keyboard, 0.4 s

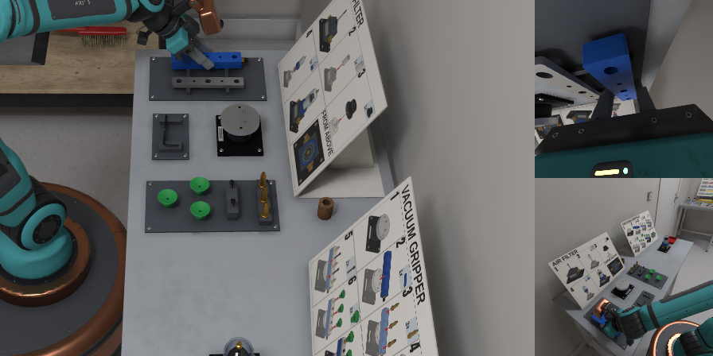R -50 1337 1585, 66 75 7, -10 -1 99, 36. Camera 1370, 5 74 67, 100 -7 0

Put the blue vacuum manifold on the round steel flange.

> d2 r14 s4 e2 x10
